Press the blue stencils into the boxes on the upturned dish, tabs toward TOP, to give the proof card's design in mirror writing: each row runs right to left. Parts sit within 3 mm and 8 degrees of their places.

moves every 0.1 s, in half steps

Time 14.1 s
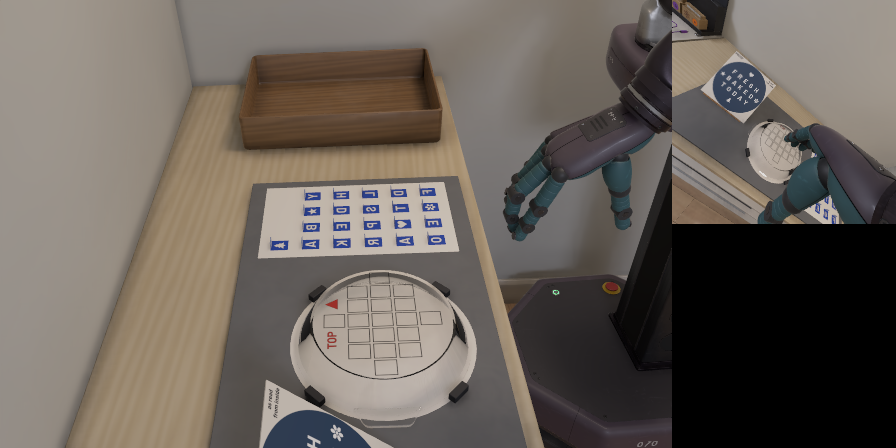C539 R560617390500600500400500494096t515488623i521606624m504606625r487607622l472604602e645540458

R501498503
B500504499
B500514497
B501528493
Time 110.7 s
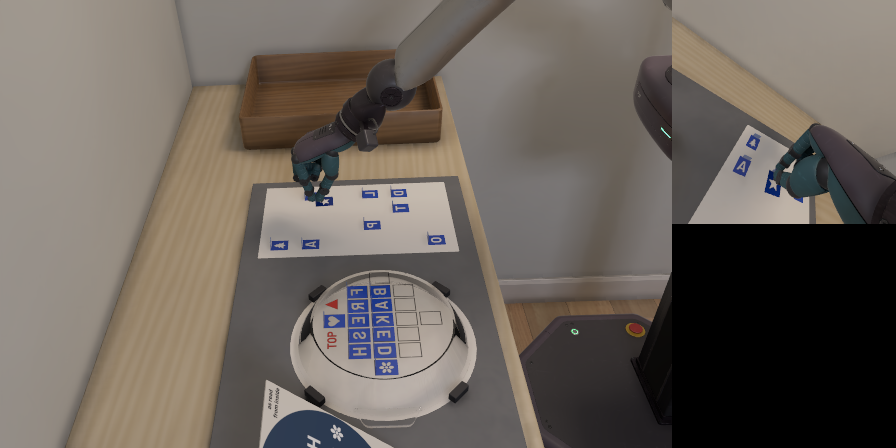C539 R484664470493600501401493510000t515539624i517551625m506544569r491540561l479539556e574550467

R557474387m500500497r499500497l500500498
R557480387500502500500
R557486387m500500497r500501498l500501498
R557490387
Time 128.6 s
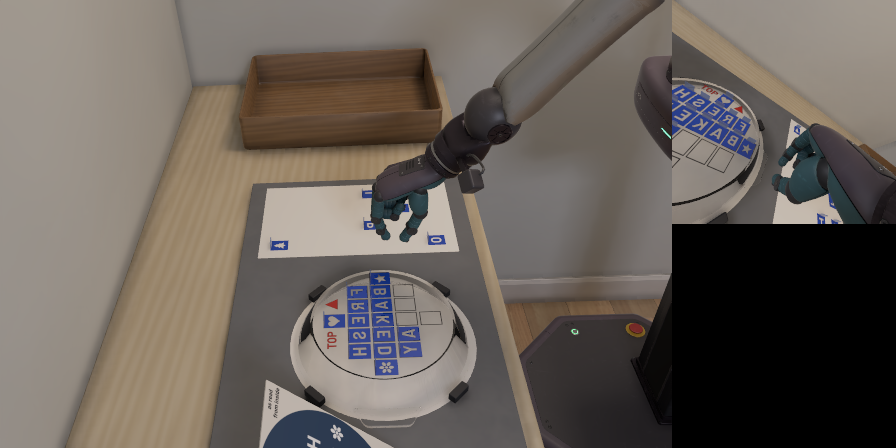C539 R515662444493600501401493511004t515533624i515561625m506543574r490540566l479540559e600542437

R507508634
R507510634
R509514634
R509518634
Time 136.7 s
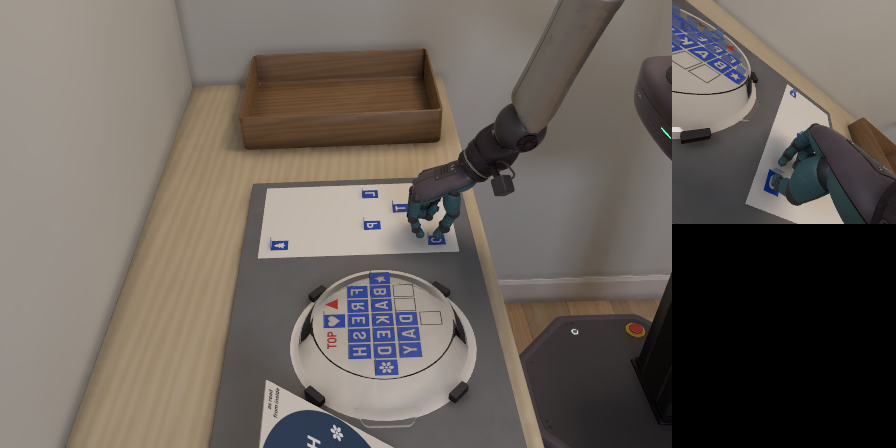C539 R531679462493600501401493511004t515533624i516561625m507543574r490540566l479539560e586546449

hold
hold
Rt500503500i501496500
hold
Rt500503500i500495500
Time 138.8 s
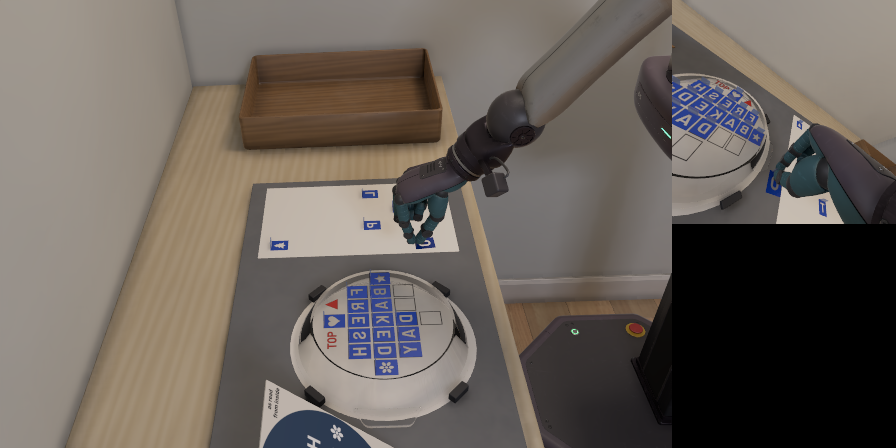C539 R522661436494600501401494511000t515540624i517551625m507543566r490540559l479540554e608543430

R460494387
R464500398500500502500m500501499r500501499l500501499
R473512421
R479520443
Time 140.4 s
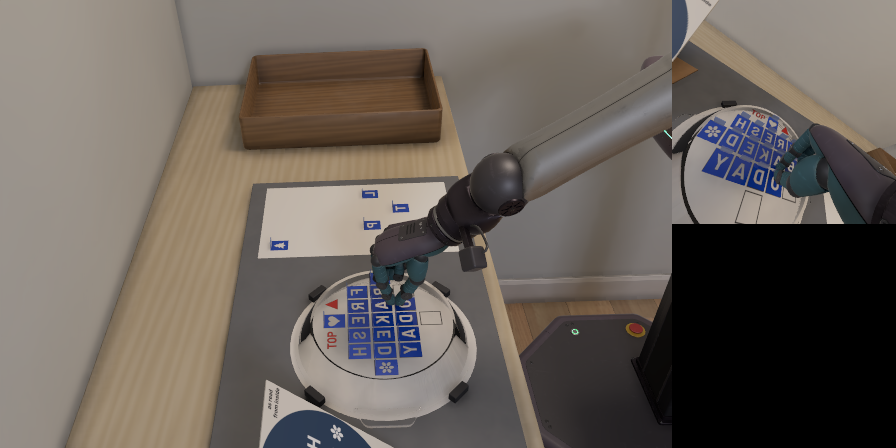C539 R513668414493600501402493517000t515540624i517551625m507544564r490542557l478541552e616567410

R501506502
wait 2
Rt501504499i501496499
R501508502t500499500i500499500
Rt500498500i500502500
R501502502t500495500i499506500
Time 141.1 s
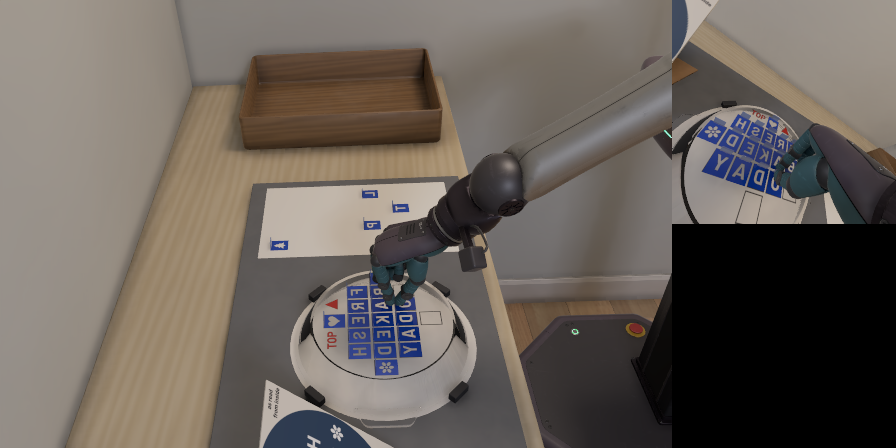C539 R513668414493600501402493517000t514539624i517552626m507544564r490542557l478541552e616567410

R503486503t500492500i498512500m500500502r500500502l500500502
R504466507t501491501i498515500m500499506r500498503l500499504
R504456534t501495500i499507499m500499507r500499506
R506458567500498500500t501500500i500501499l501498503
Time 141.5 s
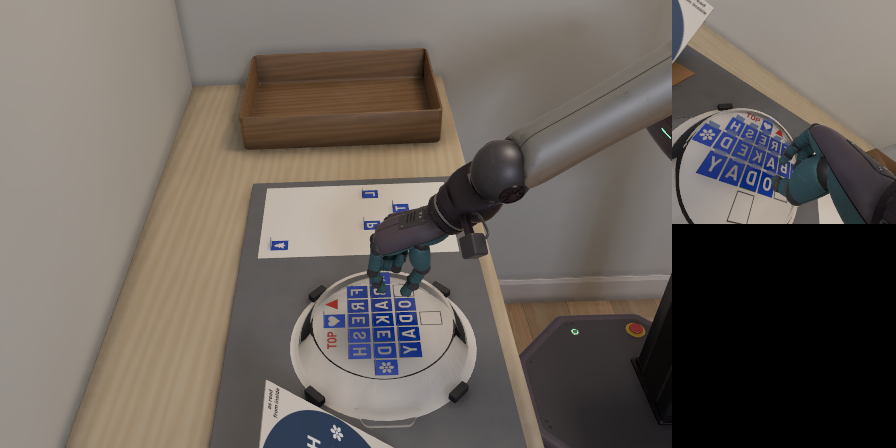C539 R513663416493600502402493517007t515531624i515563626m507543571r490540562l478540556e617564411

R508474601t500502500i500497500m500500503r500500504l501499503
R508486622500496500500m500500502l501499503
R510496631m500500502r500500502
R511500635500496500500
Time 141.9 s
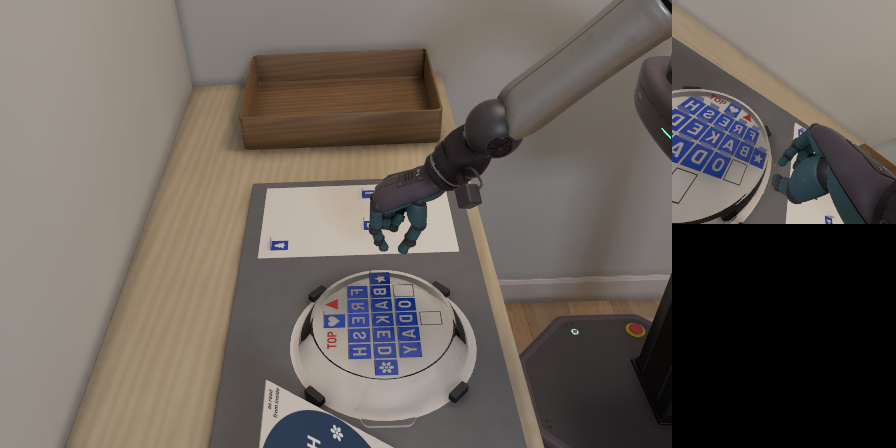C539 R514661437493600502401493515004t515533624i515561626m507543573r490540566l479539559e607549425

R512504633
R512508633500496500500
R510512631
R510518631498496500500
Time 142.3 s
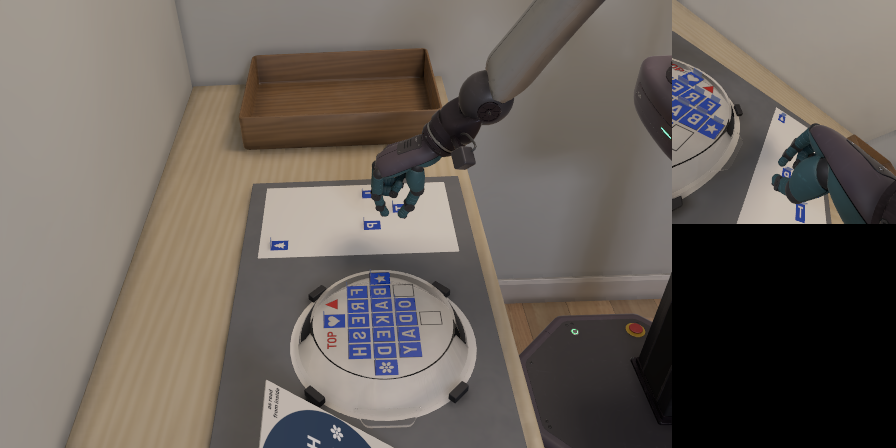C539 R516663460493600502401493513004t515533624i515561626m507543574r490540566l479539559e594539449

R510526631
R511534627498498500500e443506628
R508544607500498502500e447522602
R508554582
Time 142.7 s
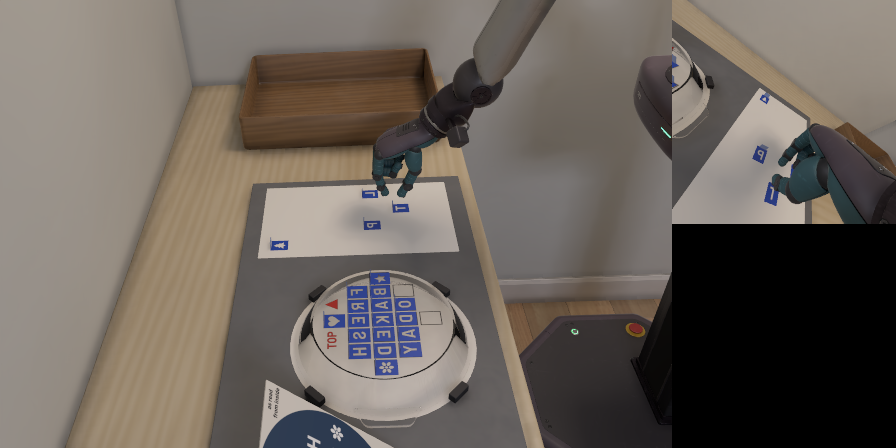C539 R517670480493600501401493511004t515533624i515561626m507543574r490540566l479539559e583538471

R506556551500498500500
R504550526
R502538507
R503526503
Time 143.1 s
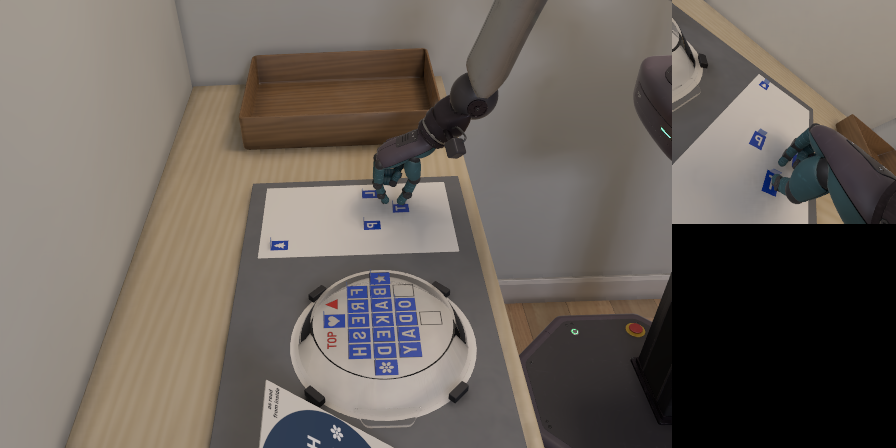C539 R518678485493600501401493510004t515533624i515561626m507543574r490540566l479539559e576545478

R502514500
hold
hold
hold
Rt500505500i501494500
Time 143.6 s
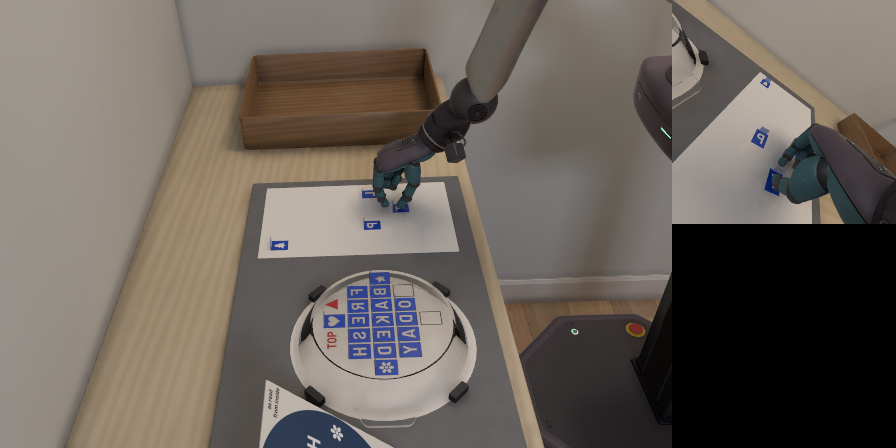C539 R518680485493600501401493511004t515533624i515561626m507543574r490540566l479539559e575546478

hold
Rt500505500i501493500
Rt500505500i501494500
R501496502t500505500
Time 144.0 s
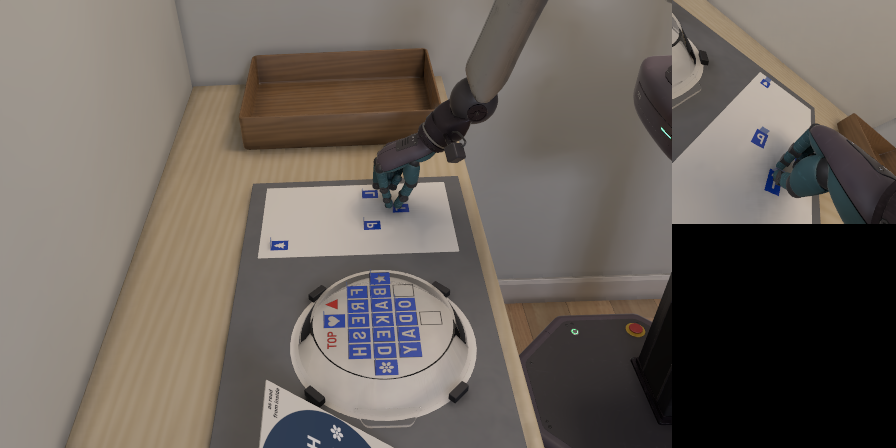C539 R518680485493600501401493511000t515539625i517553626m507543574r490540566l479539559e575546478

R501478502
R502458499t500505498i500494498r500500499
R501438480t501508496i501492497m500500497r500500497l500500498
R499430454t501508497
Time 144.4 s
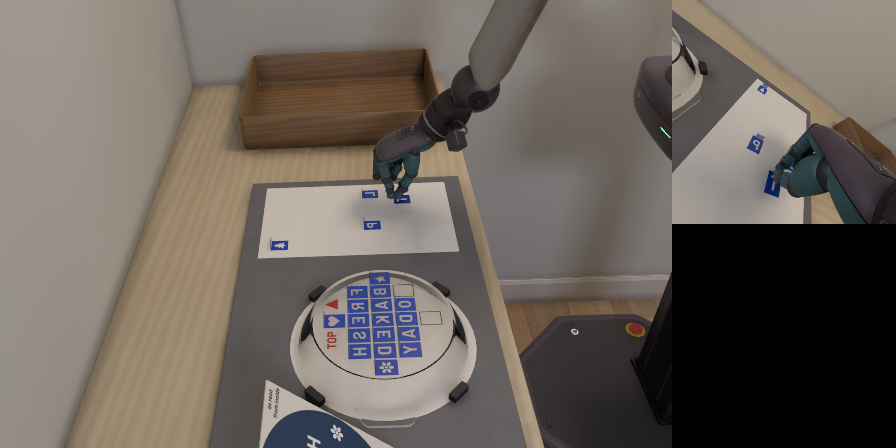C539 R518672483493600501401493511000t515538625i517550625m507543572r490540564l479539558e579542477

R495434420t501508497m500500497r500500497l501500497
R493444395i501496499m500500497r500500497
R493458379m500500497r500500497l501501498
R492468374m500500497r500500497l500500498
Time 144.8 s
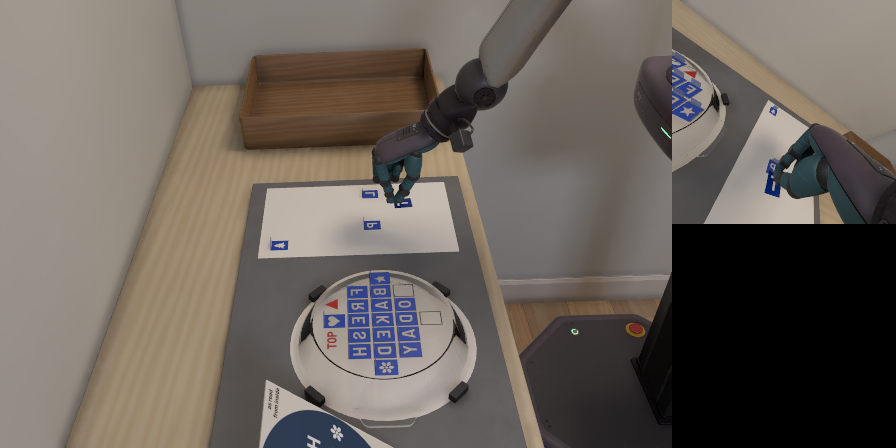C539 R516663465493600501401493511000t515539624i517550625m507543568r490540561l479540555e589536462

R493478372500502500500
R493484372m500500497r500501498l500501498
R493490370
R493494372
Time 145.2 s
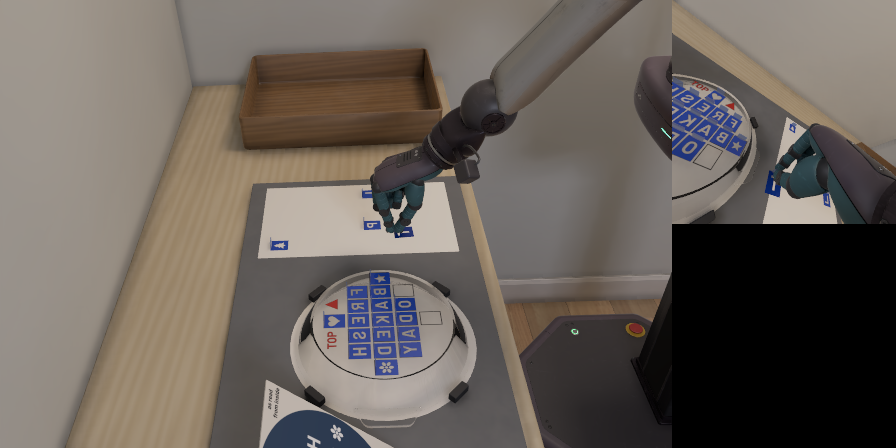C539 R515661443494600501401494512000t515539624i517551625m507543565r490541558l479540553e599541439

R493498379m500501499r499501499l500501499
R495502389
R497512413
R497520437
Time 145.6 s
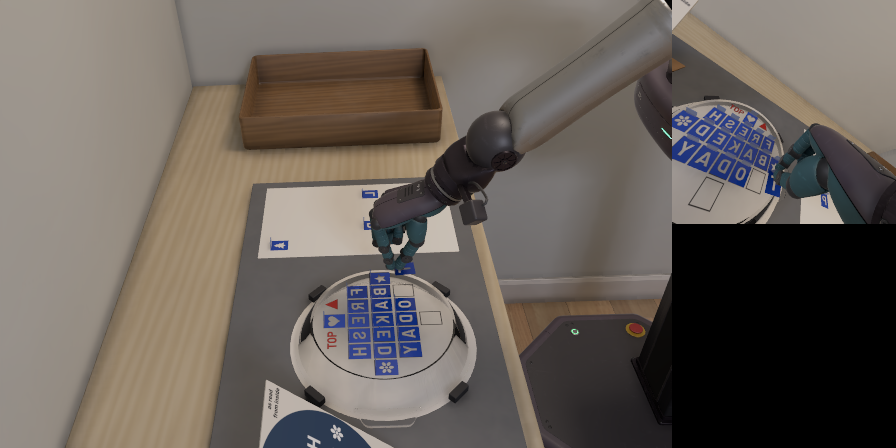C539 R513662424494600501401493511000t515539624i517551625m507544564r490542558l478541552e610552421

R500526467
R501524488
R502516499
hold
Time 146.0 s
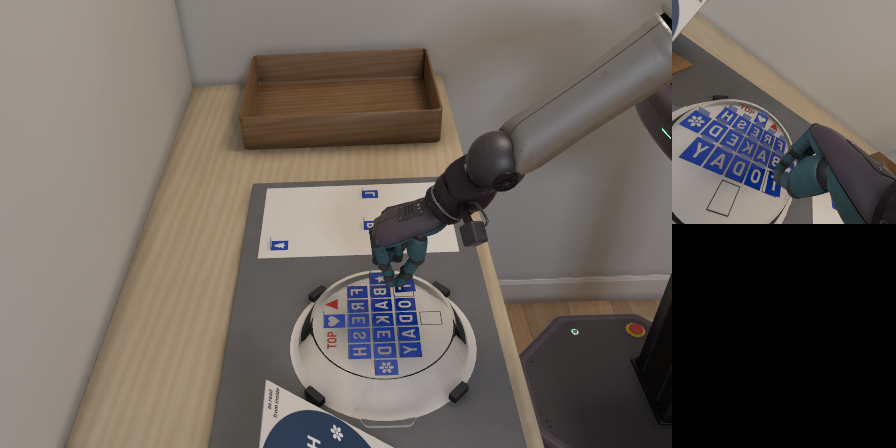C539 R513666421494600501401493511000t515539624i517551625m507544564r490542558l478541552e611557417

hold
hold
R499504504500508500500
R499510504500512500500
R500516502500512500500
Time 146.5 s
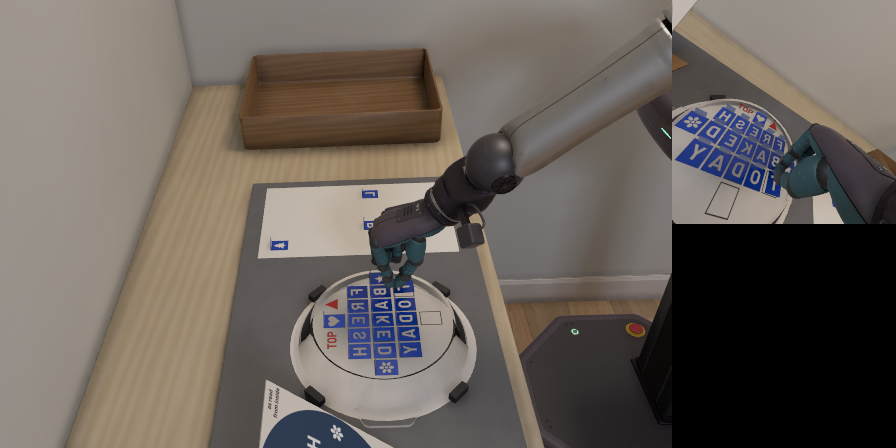C539 R513667421494600501401494515000t515539624i517551625m507544564r490542558l478541552e612560415

R500514502500506502500
R501510502t502508497r500501500
hold
hold
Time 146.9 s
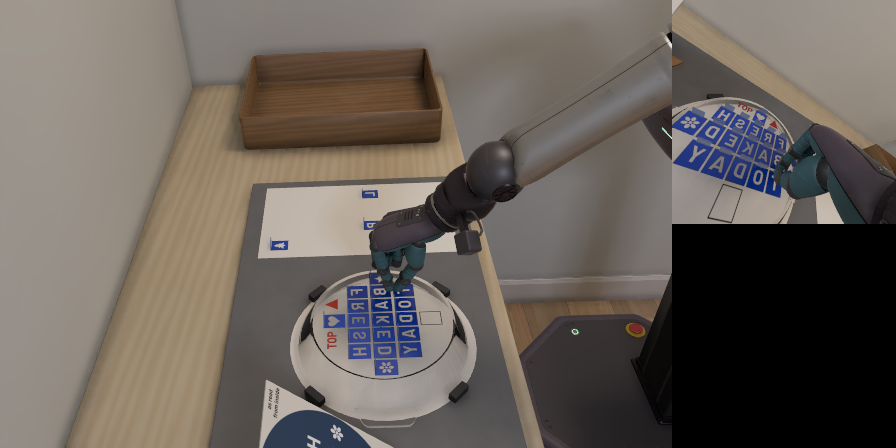C539 R513668421493600501402493518000t515538624i517550625m507544564r490542558l478541552e612563413

hold
R501506502t501504499i500497499
Rt500500501i500501500
Rt500498500i500502500
R501502502t500496500i500504501
R501488502t500492500i498513501m500500503r500500502l500500502
R499470506t500490500i498516500m500499506l500500503
R481456520i498509499m500500506r500497504l501498505
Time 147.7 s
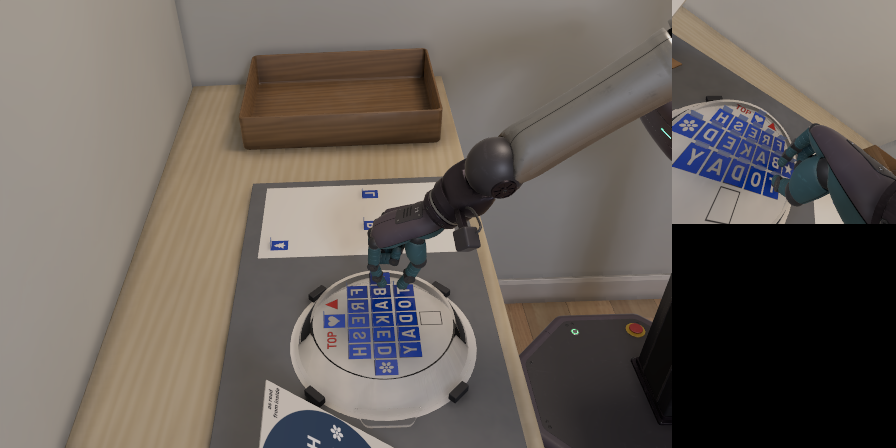C539 R512666421493600501402493518008t515530624i516562626m507543569r490542560l478541555e613562414

R462458538500498500500t500501500i499501499m500500505r500498504l501498504
R436472558m500499503r500498504l500500502
R420484573500496500500m499500502r500500502l500500502
R410494578500496500500i500499500m499500502r500500502
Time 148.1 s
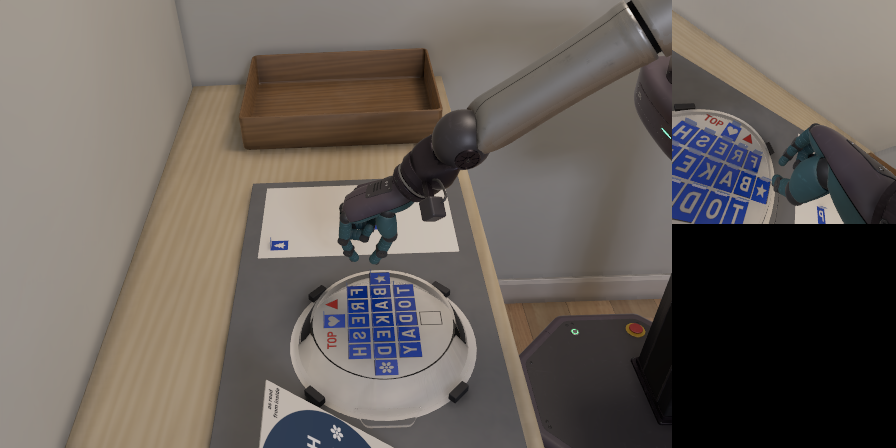C539 R501661431493600502402493516005t515532624i515561625m506543573r490540564l478540558e603557421

R408498580
R410504580500496500500r500500502
R410508580
R410514580500496502500
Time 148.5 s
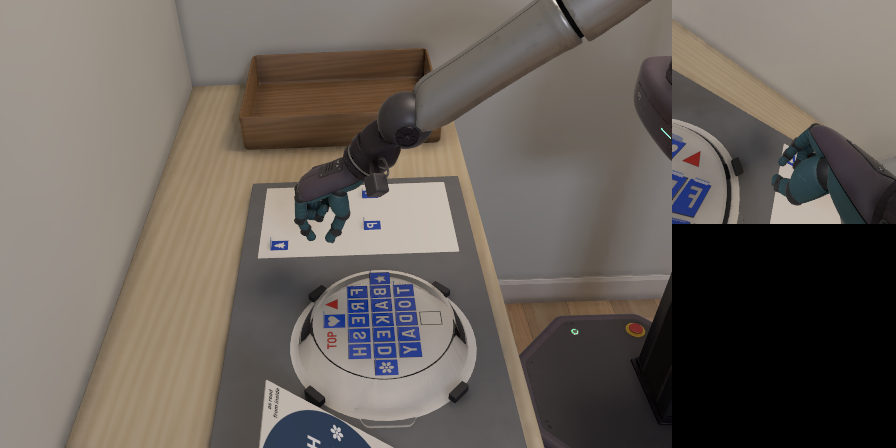C539 R484662444494600502401494514005t515532624i515561625m506543574r490540566l479540559e587558434

R410518578498496501500
R413528577498496501500
R417536574
R432548563500496500500
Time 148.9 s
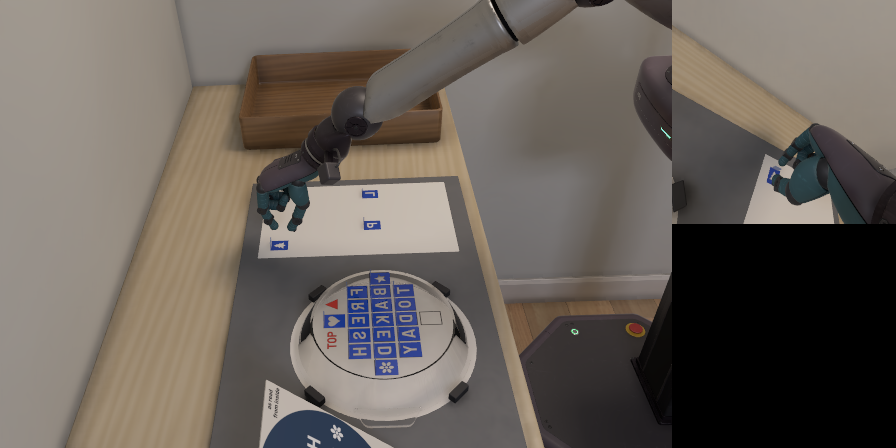C539 R469668457494600501401494512005t515532624i515561625m506543574r490540566l479540559e573565448

R449554547
R472554528500498502500
R488548514
R499534504
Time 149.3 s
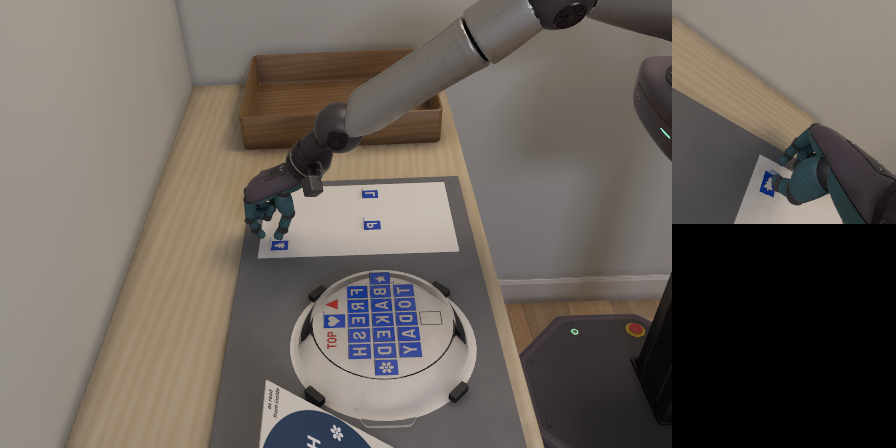C539 R463677462493600501401493510005t515532624i515561625m506543574r490540566l479540559e566575455

R501522502
R502512500
hold
hold
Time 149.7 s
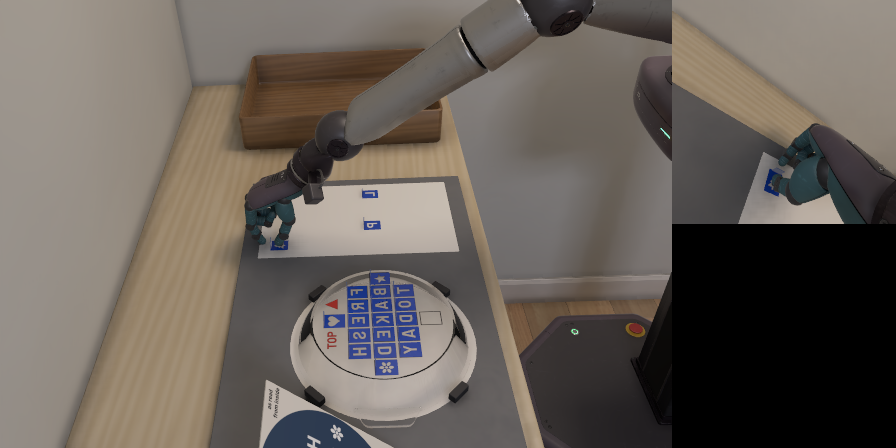C539 R463680462493600501401493511005t515532624i515561625m506543574r490540566l479540559e566577455

hold
Rt500504500i500496500
hold
Rt500504500i501495500
Rt500504500i501495500
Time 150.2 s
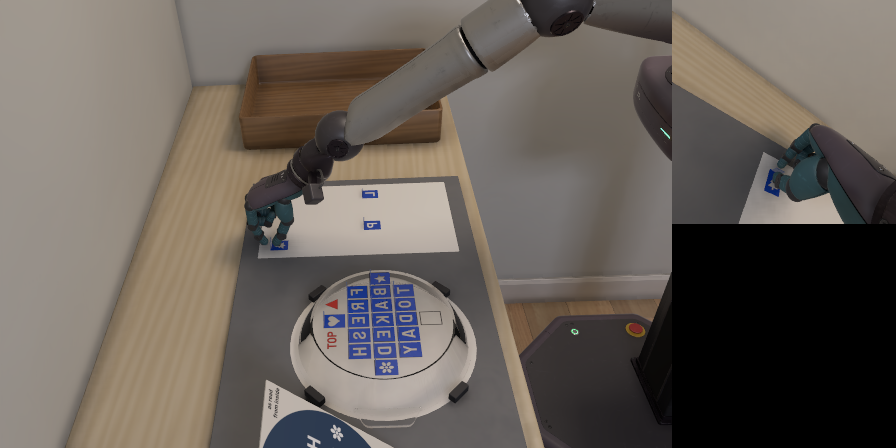C539 R463680462493600501401493511000t515536624i516556626m506543574r490540566l479540559e566577455

Ri501495500
Rt500504500i500495500
R501494502t500504500
R501476502t500501500i500498499
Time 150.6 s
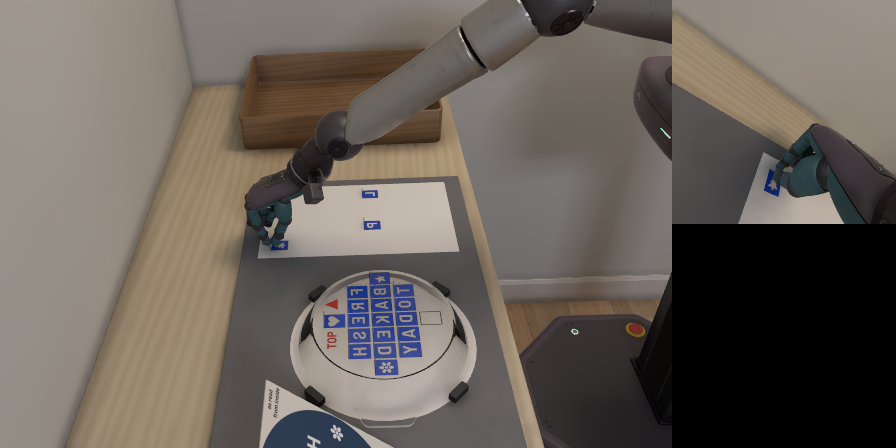C539 R463679462493600501401493511000t515539625i516553626m506543574r490540566l479540559e566577455

R506456500t500504498i501494498m500500499r500501498
R523438483t501506497i502492497m501500497r500500497l500500497
R542432463t501507498r500500497l501500497
R567438440t501507498i501493498m500500497r500500497
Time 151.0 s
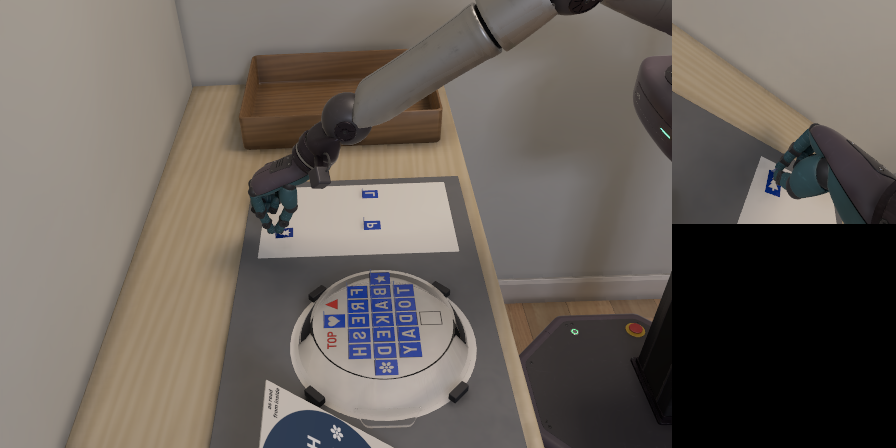C539 R468669458493600501401493511000t515539624i518551625m507543571r490540563l479540557e569569453

R583448424i500494498m500500497r500500497l501501498
R594462414m500500497r500500497l500500498
R597470411
R599478410m500500497r500501498l500500498
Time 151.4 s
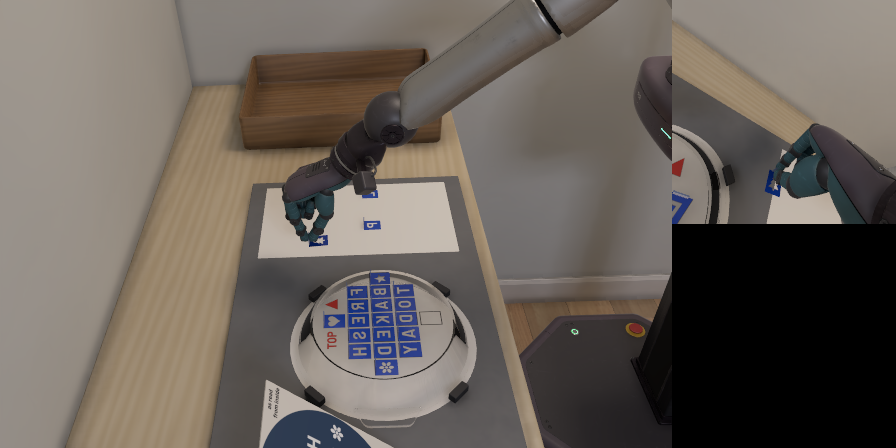C539 R483663443493600501401493510000t515540624i517551625m507543568r490540560l479540554e582559440

R599482410500502498500
R601488410
R601490410m500501498r500501498l500501499
R601494410
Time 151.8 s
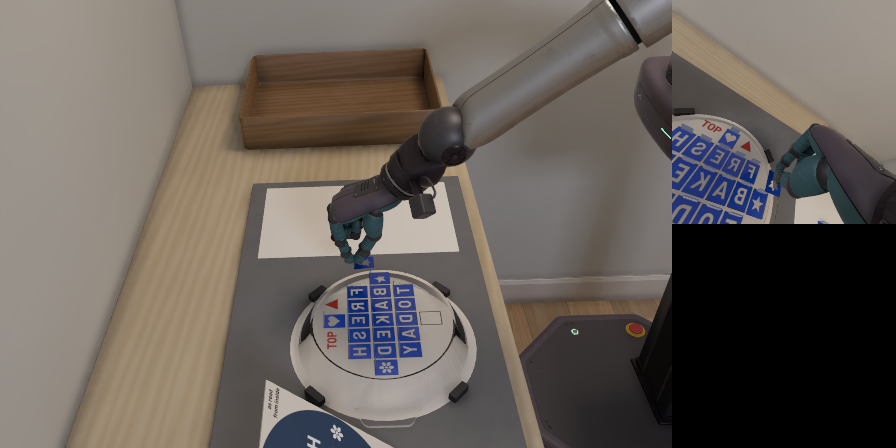C539 R501661427493600501401493511000t515540624i517551625m507544565r490541558l478541553e599556425

R599496409e613522419
R594502414e611530427
R586506423e602534439
R567512439e579532456
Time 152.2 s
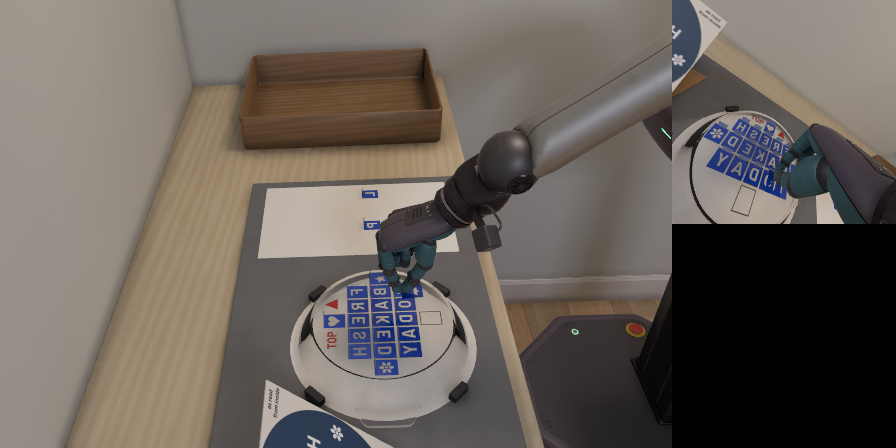C539 R517661412493600501401493511000t515540624i517551625m507544564r490541557l478541552e618559413

R550520457e556530467
R529524476500502500500e528526478
R515526489
hold
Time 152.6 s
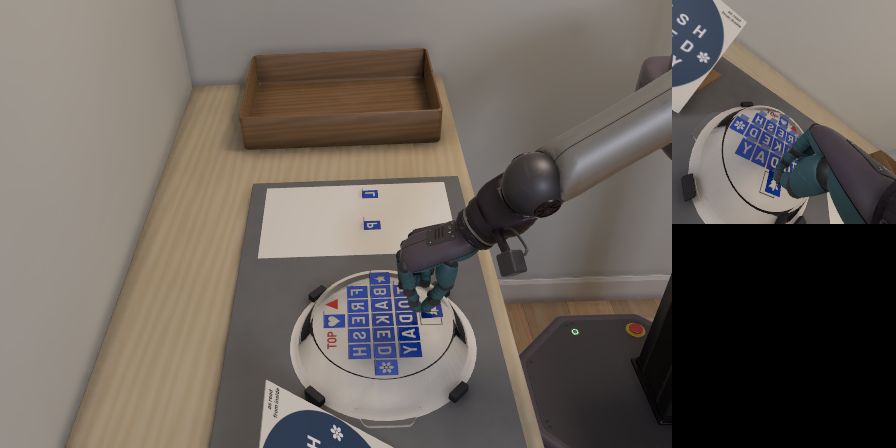C539 R522666407493600501401493512000t515540624i517551625m507544564r490541557l478541552e625564408

hold
R501500502
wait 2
R501504502
R500510502500502500500
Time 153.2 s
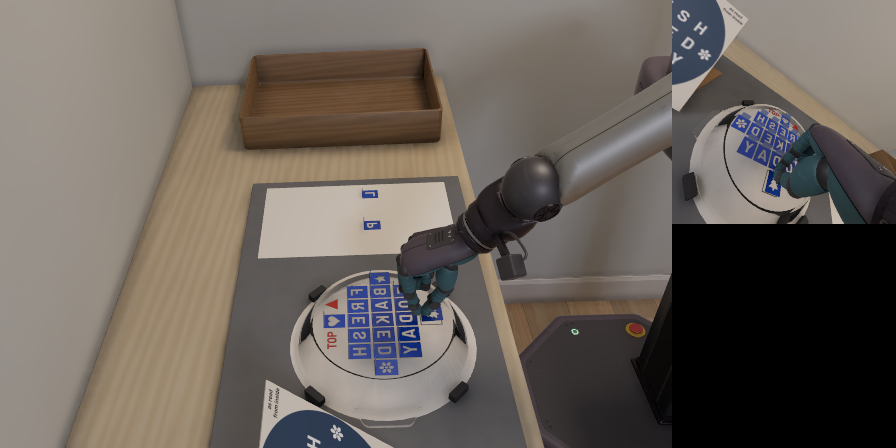C539 R522667407493600501401493512000t515540624i517551625m507544564r490541557l478541552e624565408

R500514502
R501512502
R501508502
hold
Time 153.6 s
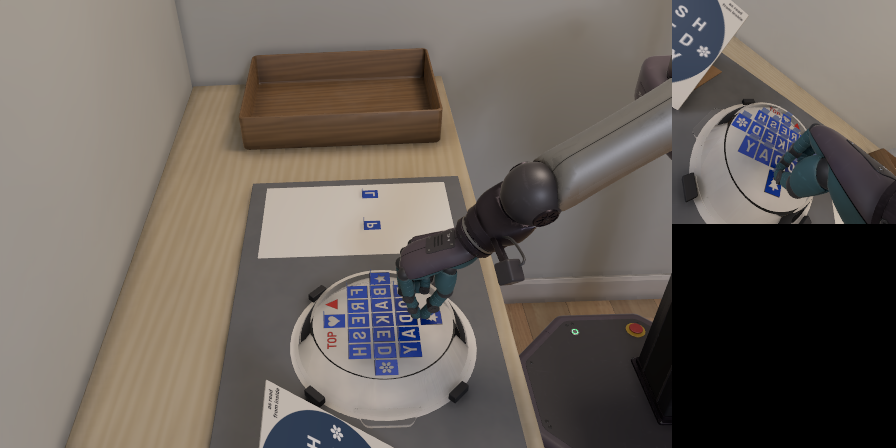C539 R521668407493600501401493513000t515540624i517551625m507544564r490541557l478541552e624566408

hold
Rt501505498i501495498r500501500
R501508502t500502500i500498500
Rt500499500i500501500r500499500
R503502503t500497500i500503500r500499500
R501486502t500494500i499505500
R501462502t500480500i498520499m500499504r500500503l500498502
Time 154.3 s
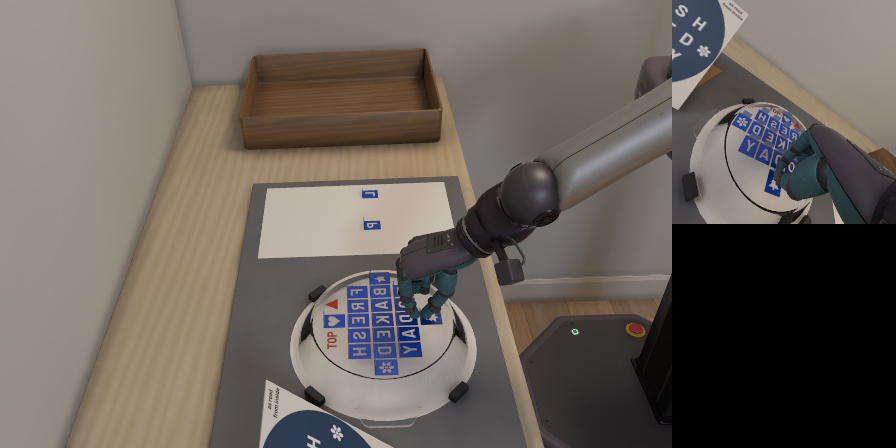C539 R522668407494600501401494513000t515537624i516554625m507544564r490541558l478541552e624566408

R500430506t500475500i498524499m500500504r500500504l501498503
R501408513500498502500t500484500i499518500m500500503r500499503l501499505
R496398534t500494500i500507500m500500502r500500502l500500504
R491400553500496500500m500500505r500500502
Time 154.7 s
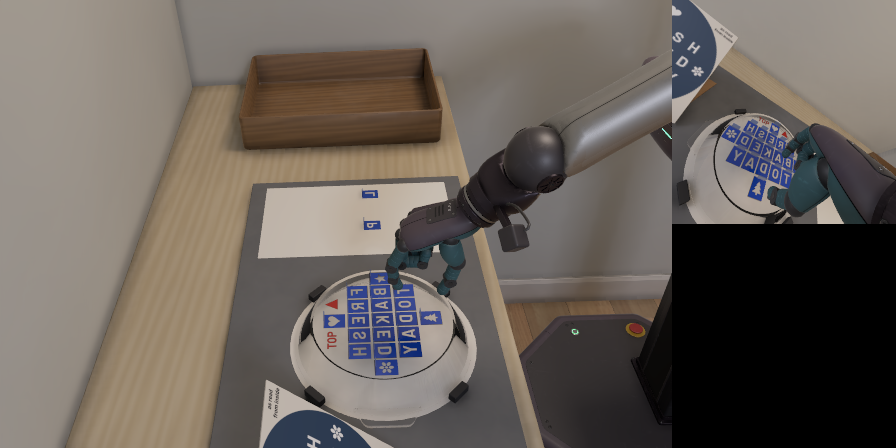C539 R521654409493600501401493512029t515516624i515577625m507544568r491540562l479539557e627557411

R484422570m500500505l500500502
R483450574m500500504r500500502
R486478564500498500500r499500502
R492492549
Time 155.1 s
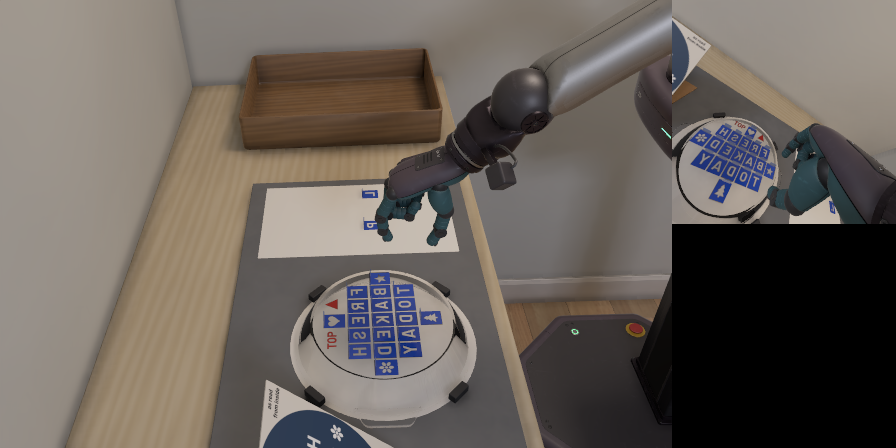C539 R518644421493600501401493511029t515516624i515577625m507544574r490541564l479539559e623545421

R497498530r500500502
hold
hold
hold
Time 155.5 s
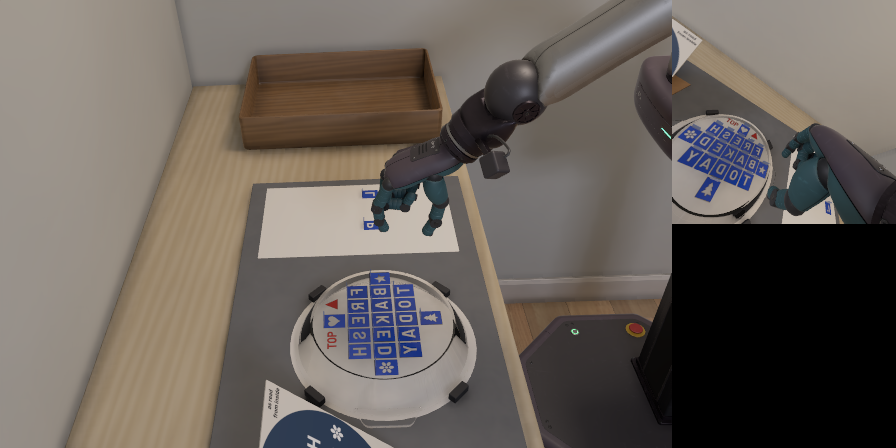C539 R517644424493600501401493510029t515516624i515577625m507544574r490541566l479539559e621543423

hold
hold
hold
hold
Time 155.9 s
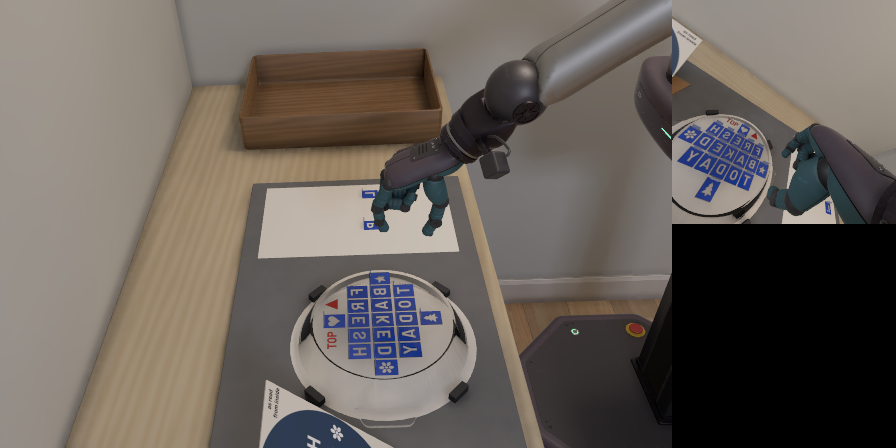C539 R517644424493600501401493511029t515516624i515577625m507544574r490541566l479539559e621543423

hold
hold
hold
hold
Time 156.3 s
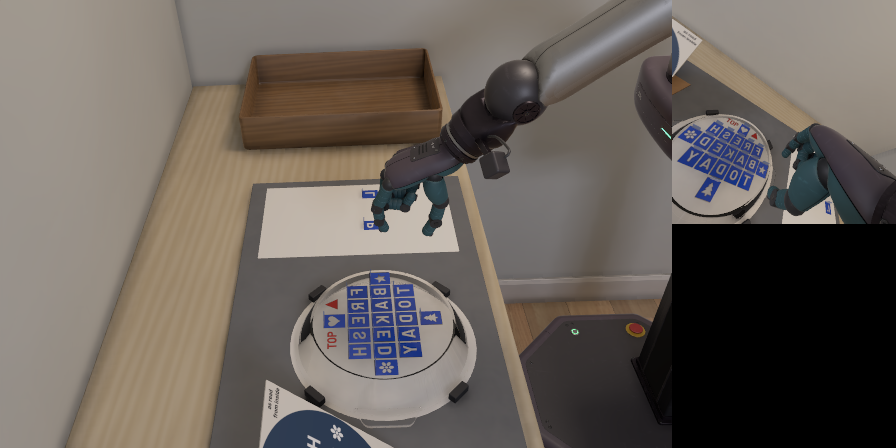C539 R517644424493600501401493511029t515516624i515577625m507544574r490541566l479539559e621543423

done
